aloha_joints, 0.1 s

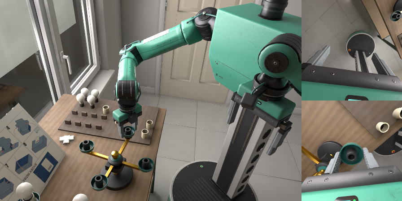R joints 52 39 -64 109 -117 98 143, 525 -174 147, 0 0 -100, -99 -15 0, 57. L joints 101 60 -76 129 -70 105 -107, 411 253 443, 0 0 -100, 0 -100 0, 110. Torso joints 765. Base. Camera 850 454 840, -45 -66 -60, -84 54 4
[1.769, 1.047, -1.322, 2.255, -1.221, 1.827, -1.876, 1.00, 0.905, 0.681, -1.124, 1.900, -2.050, 1.714, 2.488, 0.52, 0.765, 0.000, 0.000, 0.000]

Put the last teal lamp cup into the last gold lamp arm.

[1.769, 1.048, -1.322, 2.255, -1.221, 1.827, -1.876, 1.00, 0.892, 0.680, -1.132, 1.888, -2.065, 1.697, 2.480, 0.47, 0.765, 0.000, 0.000, 0.000]
